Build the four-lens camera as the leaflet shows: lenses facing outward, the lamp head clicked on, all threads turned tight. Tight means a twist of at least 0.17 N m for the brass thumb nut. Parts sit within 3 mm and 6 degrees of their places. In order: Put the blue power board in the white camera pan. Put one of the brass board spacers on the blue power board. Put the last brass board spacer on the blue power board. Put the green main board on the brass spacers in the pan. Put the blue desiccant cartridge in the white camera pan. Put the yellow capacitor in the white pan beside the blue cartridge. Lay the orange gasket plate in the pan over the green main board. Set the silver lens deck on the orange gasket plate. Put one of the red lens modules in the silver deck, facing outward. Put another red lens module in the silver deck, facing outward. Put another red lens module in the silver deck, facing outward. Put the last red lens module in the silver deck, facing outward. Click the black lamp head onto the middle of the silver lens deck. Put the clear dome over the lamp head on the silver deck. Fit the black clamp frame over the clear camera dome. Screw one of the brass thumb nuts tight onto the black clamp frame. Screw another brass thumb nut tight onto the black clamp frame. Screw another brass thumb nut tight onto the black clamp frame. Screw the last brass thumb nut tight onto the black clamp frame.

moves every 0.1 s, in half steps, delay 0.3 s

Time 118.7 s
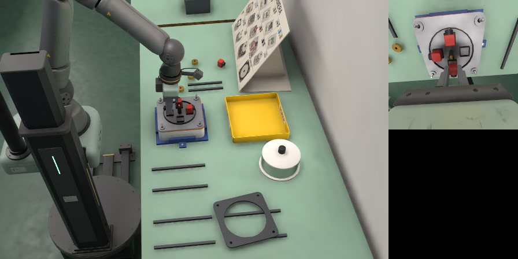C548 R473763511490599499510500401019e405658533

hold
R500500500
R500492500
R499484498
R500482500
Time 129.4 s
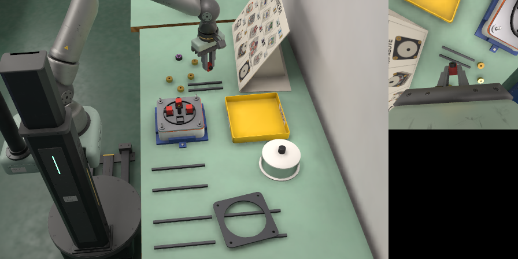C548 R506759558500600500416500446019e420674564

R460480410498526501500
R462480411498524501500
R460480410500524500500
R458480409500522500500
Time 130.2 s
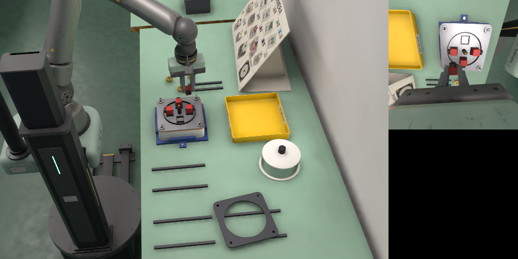C548 R488750518500600500402500481019e408662547

R490548477500504500500
R499546496
R500532500
R500516500
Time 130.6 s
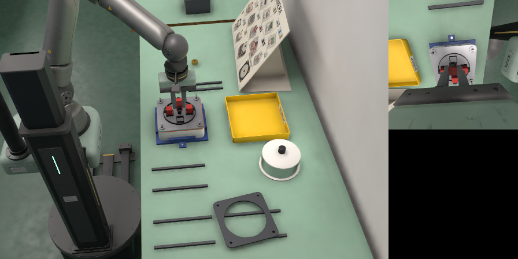C548 R482754504500600500401500490019e407660541

R500508500
hold
hold
hold
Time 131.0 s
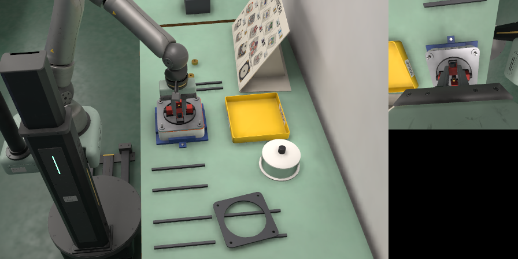C548 R482761503500600500400500490019e411662543

R501504502
R501508502
R501510502
R500510500
R500514500
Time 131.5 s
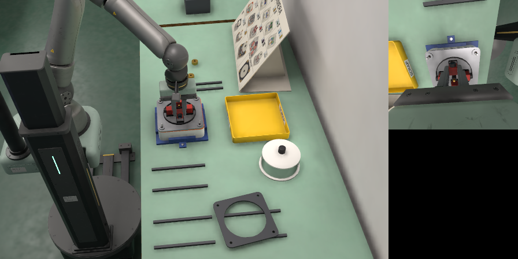C548 R482761504500600500400500490019e411662543

R500516500
R500510500
hold
hold
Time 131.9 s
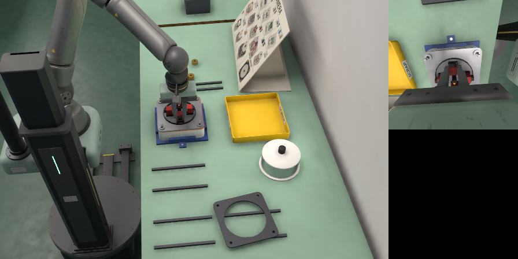C548 R482764504500600500400500490019e413662543

R500500500500502500510
R500500500500502500508
hold
hold
hold
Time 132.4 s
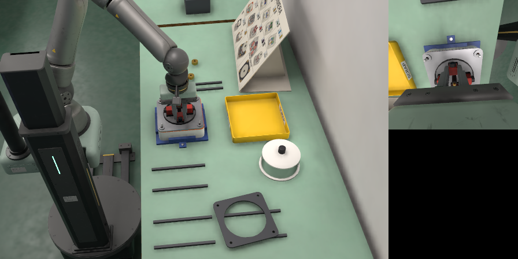C548 R482765504500600500400500491029e414663544

hold
R500478500
R498456504500498500500
R498446521500492500500
R499448546500486500519
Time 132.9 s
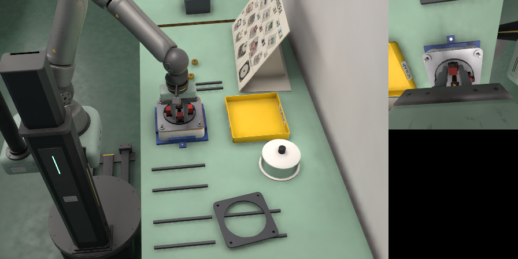C548 R482765504500600500400500491027e414663544

R498462574500482500500
R497480592500478500500
R496496601500472503500
R496504604501470502500e483500520
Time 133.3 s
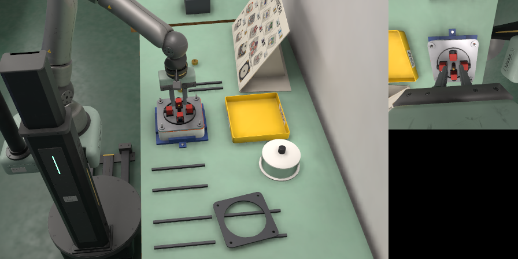C548 R482753511501600500401501484041e406659541

R498508604500468500500e487502522
R496510601500466500500e491502522
R496510601500466500500
R497510602502466499500
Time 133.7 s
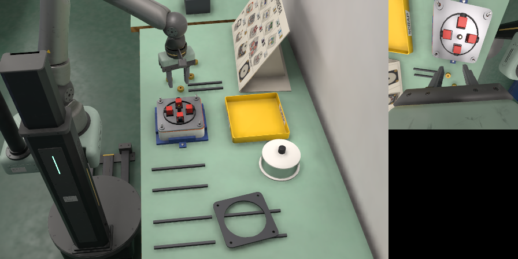C548 R481752533500600500407500463046e399658543

R497510602503464500500
R496508601501464502500
R496510601500466500500
R497510602500466500500
